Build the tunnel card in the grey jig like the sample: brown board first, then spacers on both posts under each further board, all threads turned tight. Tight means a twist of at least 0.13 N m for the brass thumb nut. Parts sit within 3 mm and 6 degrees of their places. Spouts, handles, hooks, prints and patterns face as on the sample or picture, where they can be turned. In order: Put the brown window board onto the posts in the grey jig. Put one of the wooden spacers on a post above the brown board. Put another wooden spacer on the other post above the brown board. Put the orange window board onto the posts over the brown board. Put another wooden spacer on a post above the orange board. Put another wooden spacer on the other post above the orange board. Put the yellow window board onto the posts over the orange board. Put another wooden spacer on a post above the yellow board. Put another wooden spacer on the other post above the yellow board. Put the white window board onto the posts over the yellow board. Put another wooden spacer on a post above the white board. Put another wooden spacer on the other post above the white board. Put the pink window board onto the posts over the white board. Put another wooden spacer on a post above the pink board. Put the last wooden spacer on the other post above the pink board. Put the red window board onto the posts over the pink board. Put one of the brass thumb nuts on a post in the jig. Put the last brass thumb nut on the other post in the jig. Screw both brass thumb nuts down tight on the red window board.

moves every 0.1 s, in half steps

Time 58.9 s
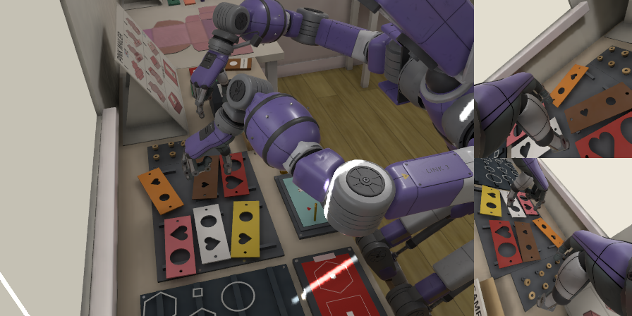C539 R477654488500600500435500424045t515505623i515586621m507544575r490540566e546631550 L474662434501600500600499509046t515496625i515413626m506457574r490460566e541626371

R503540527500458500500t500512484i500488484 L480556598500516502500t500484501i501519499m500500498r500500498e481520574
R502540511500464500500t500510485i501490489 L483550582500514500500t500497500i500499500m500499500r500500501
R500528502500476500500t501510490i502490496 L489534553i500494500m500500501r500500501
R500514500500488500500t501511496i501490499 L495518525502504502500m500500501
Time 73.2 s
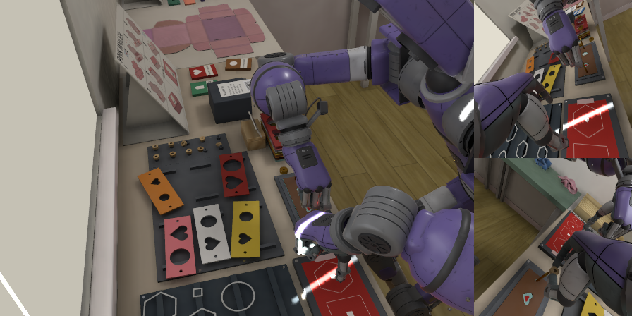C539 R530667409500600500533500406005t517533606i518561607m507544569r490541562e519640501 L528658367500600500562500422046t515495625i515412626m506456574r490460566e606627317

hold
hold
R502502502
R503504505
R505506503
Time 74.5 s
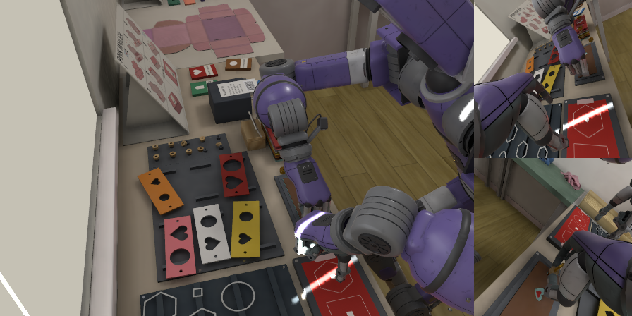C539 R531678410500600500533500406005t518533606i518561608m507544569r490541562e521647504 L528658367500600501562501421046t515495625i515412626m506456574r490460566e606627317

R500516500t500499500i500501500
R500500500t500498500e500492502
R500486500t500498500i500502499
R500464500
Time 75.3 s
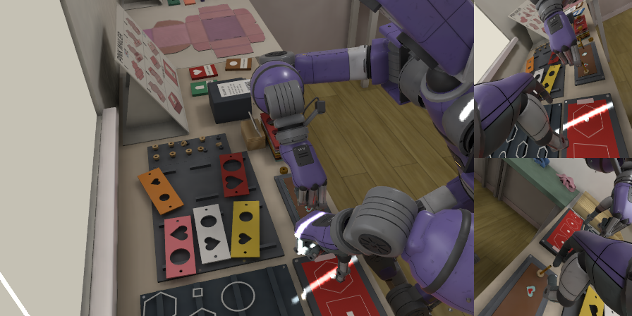C539 R528666413500600500529500404008t518531607i518564608m507544572r490540564e520640506 L528658367500600501562501421046t515495625i515412626m506456574r490460566e606627317

R432478562500520500500r500500502
R422492570500524500500e518492563
R418498573500526500500m499500501e522492564
R415500575502528500500
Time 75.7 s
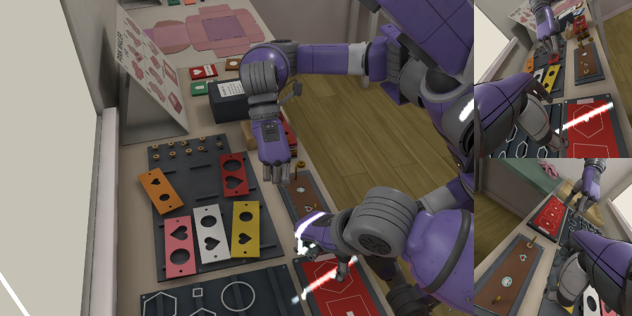C539 R511663428500600500512500401008t518530607i518564608m506544574r490540566e524638519 L528658367500600501562501421046t515495625i515412626m506456574r490460566e606627317

R418500573502528500500
R417502575500526500500
R417500575500526500500
R417500575500526500500
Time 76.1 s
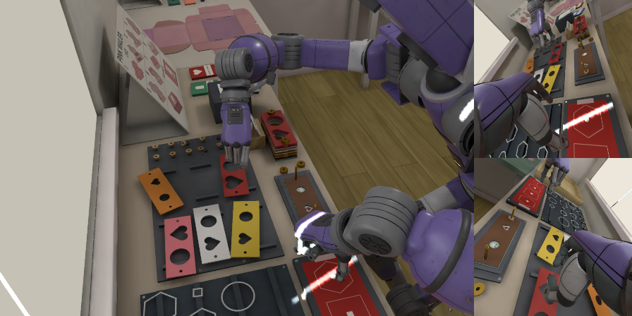C539 R493663444500600500492500400008t518530607i518564608m506544574r490540566e528638528 L528658367500600501562501421046t515495625i515412626m506456574r490460566e606627317

R418500573502526500500e514492523
R418504573502526500500e511490518
R417506575502528502500e507494514
R420518571500526502500e506500509
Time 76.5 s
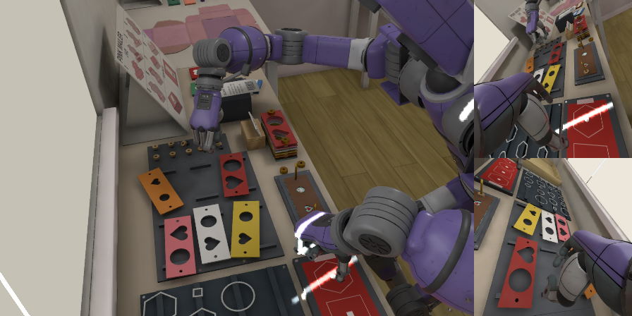C539 R475664460500600500472500404008t518530607i518564608m506544574r490540566e530637532 L528658367500600501562501421046t515495625i515412626m506456574r490460566e606627317

R422530570500526502500
R432540562502522500500
R445542548502518500500
R465530530500512502500
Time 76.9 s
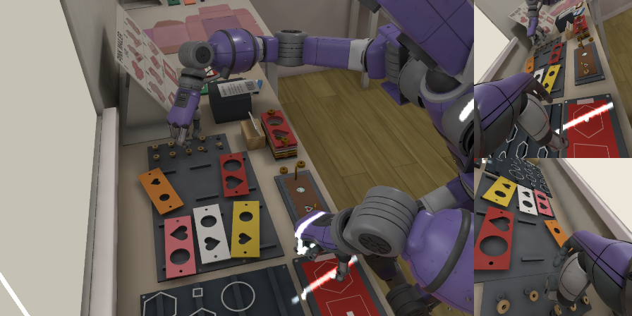C539 R460672474501600500456500410008t518530607i518564608m506544574r490540566e530638532 L528658367500600501562501421046t515495625i515412626m506456574r490460566e606627317

R483516515
R493506507502502500500
hold
hold
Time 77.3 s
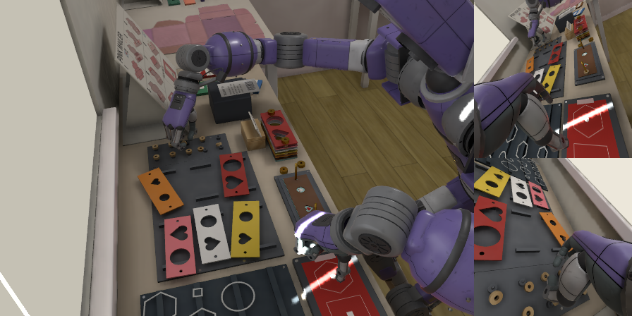C539 R458674476500600500454501411008t518530607i518564608m506544574r490540566e530639531 L528658367500600501562501421046t515495625i515412626m506456574r490460566e606627317

hold
R500502500
R500508500
R500516500
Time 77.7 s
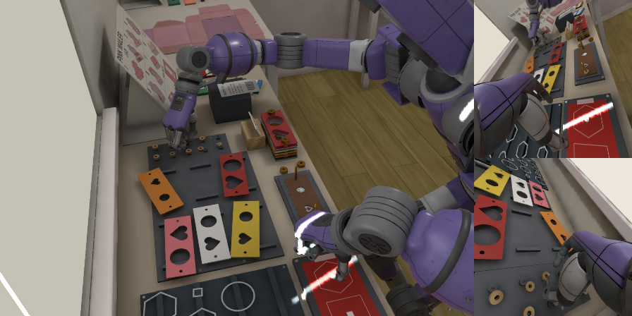C539 R458675476500600501454501411008t518530607i518564608m506544574r490540566e530640531 L528658367500600501562501421046t515495625i515412626m506456574r490460566e606627317

R500524498
R500528498
R500528500
R500520500
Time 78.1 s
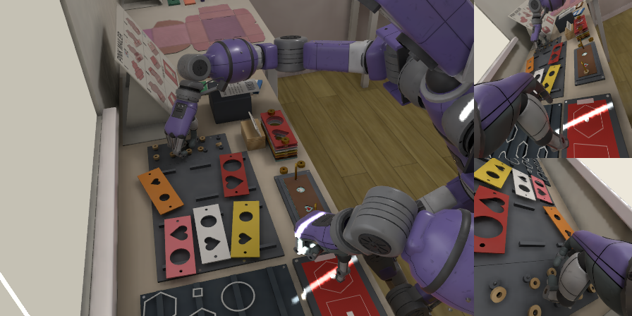C539 R458681476500600501454501411008t518530607i518564608m506544574r490540566e531642532 L528658367500600501562501421046t515495625i515412626m506456574r490460566e606627317

R500510500t500503500i500497500
R500504500t500505500i500495500
R500504500i500495500
Rt500498500i500499500
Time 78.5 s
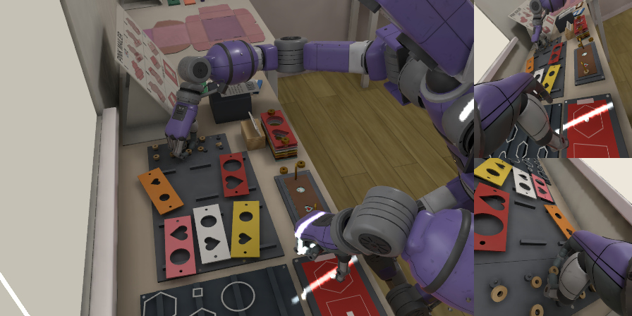C539 R458682476500600500454501411004t518533607i518561608m506544574r490540566e531643532 L528658367500600501562501421046t515495625i515412626m506456574r490460566e606627317

Rt500500499i500498499m500500499r500500499
Rm500500497r500500498
Rt500502499r500500497
Rt500502499i500498499m500500497
Rr500501498
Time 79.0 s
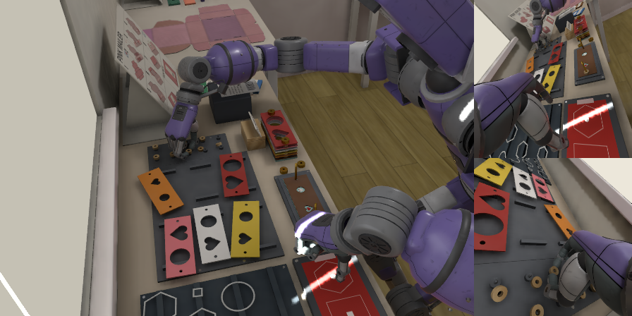C539 R458682476500600501454501411004t517533606i518560608m506544571r490540563e531643532 L528658367500600501562501421046t515495625i515412626m506456574r490460566e606627317

R500498500
R500494500
R500484500
R502464498
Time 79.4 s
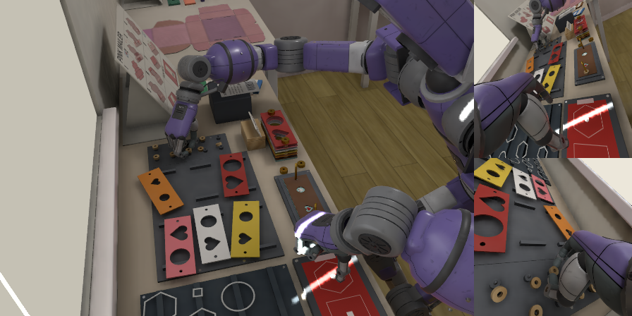C539 R458681476500600501454501411004t518533606i518560608m506543570r490541562e531642532 L528658367500600501562501421046t515495625i515412626m506456574r490460566e606627317

R511446494
R532440484500498500500e507474516
R554444474500494500500e515476526
R579466461500492500500e524488533
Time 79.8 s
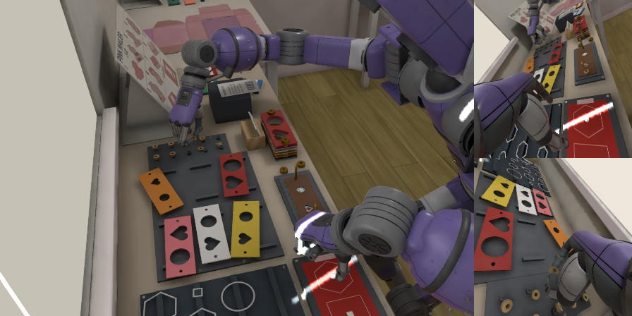C539 R464669472500600501456500410004t518533606i518560608m506543570r490541562e532637535 L528658367500600501562501421046t515495625i515412626m506456574r490460566e606627317

R598484451500492500500
R607496446498492498500
R609500447498490498500
R614502444498490498500
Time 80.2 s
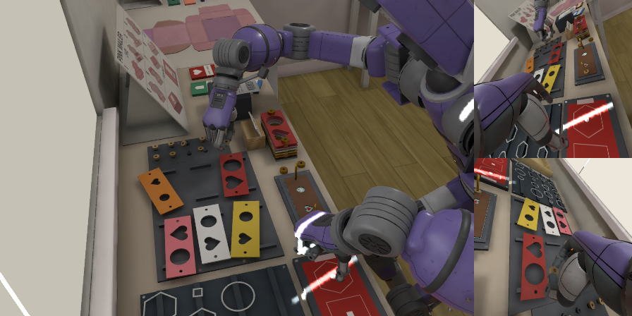C539 R487667461499600501461500408004t518533606i518560608m506543570r490541562e537637541 L528658367500600501562501421046t515495625i515412626m506456574r490460566e606627317

R612500443500490500500
R611500445500490500500e500494500
R609500445498490498500e493494493
R596500452498492498500e488498487
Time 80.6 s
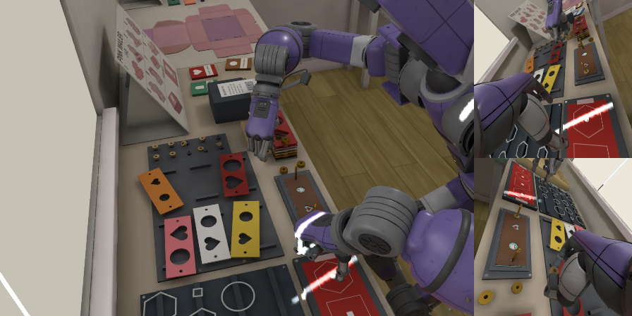C539 R509667451499600501467500406004t518533606i518560608m506543570r490541562e538637541 L528658367500600501562501421046t515495625i515412626m506456574r490460566e606627317

R575500462500494498500
R546500477500496498500
R523500486
R509500496498498500500
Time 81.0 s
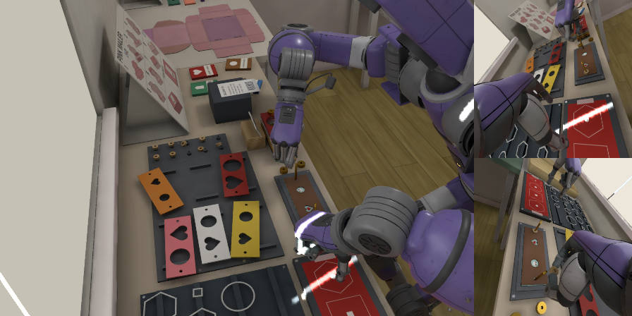C539 R523667443500600501471501404004t517533606i518560608m506543570r490541562e535637538 L528658367500600501562501421046t515495625i515412626m506456574r490460566e606627317

hold
hold
hold
R502502498
R505504497
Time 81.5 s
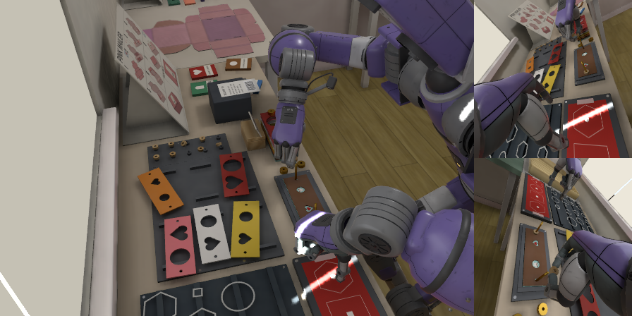C539 R524667443500600500472500404004t518533606i518560608m506543570r490541562e535637539 L528658367500600501562501421046t515495625i515412626m506456574r490460566e606627317

R504508499
R504512499 L498500502
R502516500 L495500505500498500500
R500518500 L487500512500492500500
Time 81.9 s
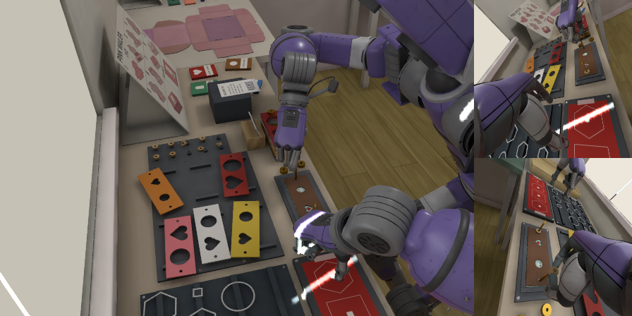C539 R524669443500600500472500404004t517533606i518560608m506543570r490541562e536638539 L527658368500600501562501422046t515495625i515412626m506456574r490460566e605627317

R500526500 L471500533500482500500
R500534500t500501500 L452500554500472500500e445486511
R500538500i500499500 L435500570500462500500e425480519
R500540500t500499500i500501500 L424500584500456500500e404476531
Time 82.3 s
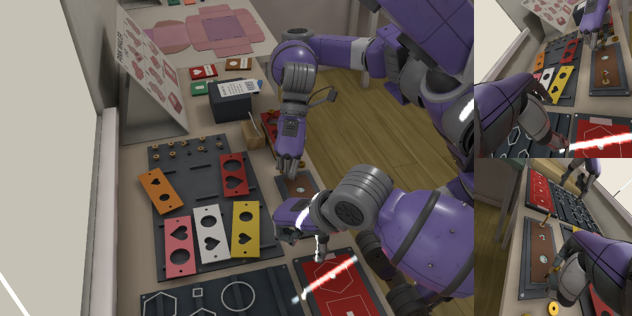C539 R524676443500600500472500404004t517533606i518560608m506543570r490541562e537641539 L517658378500600500577500436046t515495625i515412626m506456574r490460566e594624320

R500530500t500498500i500502500 L418500591500452500500
R500516502t500500499i500500499 L416500591500450502500
R500502502t500499500i500501500 L416502591500450502500
R495490503t500498500i499503500m500500501r500500501 L418500591500450502500e391476586
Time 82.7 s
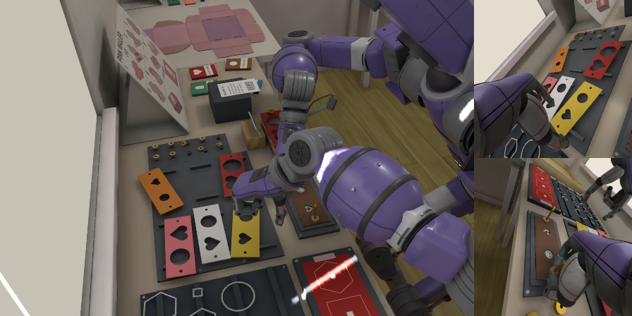C539 R524680443500600500472500404005t517532606i518561608m506543570r490541562e538643540 L502658396500600500593500463046t515495625i515412626m506456574r490460566e570620332

R483470513500502500500 L416500593500450502500e396470601
R468452526500506500500t500499500i500502500m500500502r500499502 L416500591500450502500
R447442540500508500500m500500502r500499503 L416504591500450502500
R430442555500510500500m500500502 L416512591500450500500
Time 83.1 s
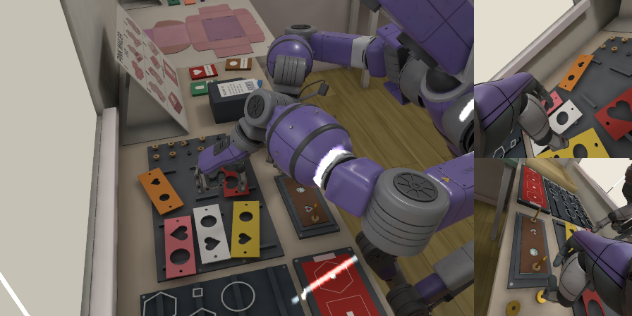C539 R517671448500600500468500405009t517530606i518564608m506543572r490540564e539639543 L481658418500600500600500505046t515495625i515411626m506456574r490460566e548615357

R419454565500512500500m500500502 L418528589500452500500e440504645
R412468570500514500500m500500502r500500501e518482520 L420544590500452502500
R413486568500512500500e515488515 L432548574498458502500
R410494569500512500500 L442548562498466502500
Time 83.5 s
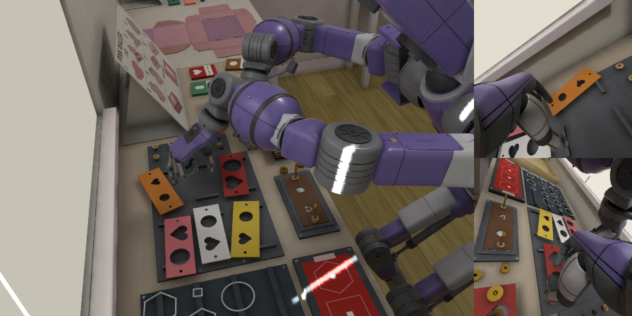C539 R499663463500600500460500409009t517530606i518564608m506543574r490540566e543635547 L464666437500600500592500539046t515495625i515411626m506456574r490460566e538618390

R410502571500514500500 L463538539500478502500
R413510568502514500500 L484522517500488502500
R413522568502514502500 L493510505
R418532563500512502500
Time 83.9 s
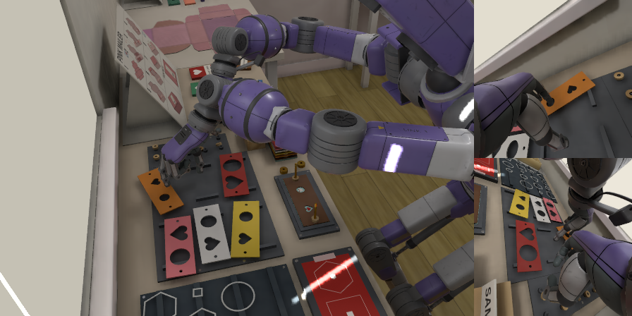C539 R479666478500600500451500413009t517530606i518564608m506543574r490540566e543636547 L459671442500600500587500549046t515495625i515411626m506456574r490460566e538623404

R429540557500510502500
R444540544502508500500
R466530528502506500500
R483516511
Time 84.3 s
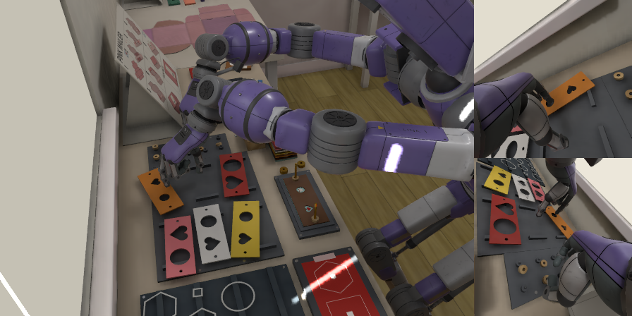C539 R467673489501600500445500416009t517530606i518564608m506543574r490540566e541639545 L459671442499600500587501549046t515495625i515411626m506456574r490460566e538623404

hold
hold
R500500500
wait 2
R504500501 B502500500
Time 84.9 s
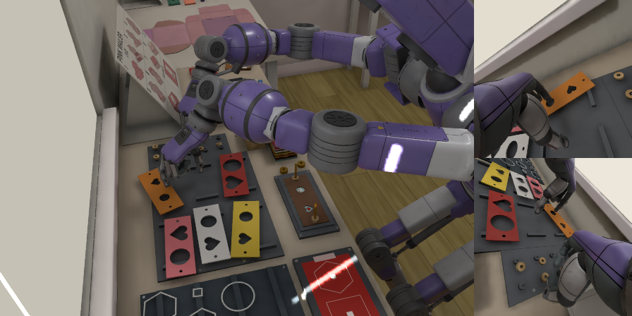C539 R466674489500600500445500416009t517530606i518564608m506543574r490540566e541639544 L459671442499600500587501549046t515495625i515411626m506456574r490460566e538623404

R510500502 B504500500
R514500503 B507500500
R520500504e515492515 B509500500
R524500505 B512500500
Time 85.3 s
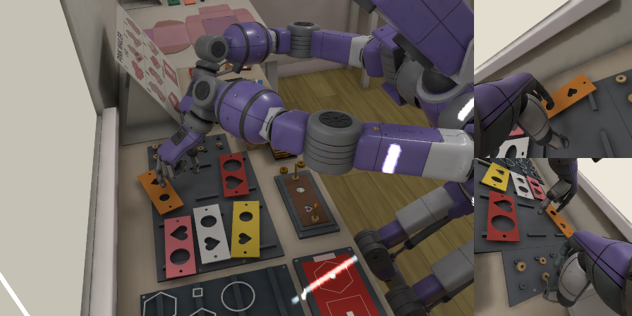C539 R466674489500600500445500417009t517530606i518564608m506543574r490540566e540638546 L456671442499600500587501549046t515495625i515411626m506456574r490460566e535623404

R525500505 B513500500
R527502506 B514500500
R529500506500500500500 B514500500
R527500506 B514500500
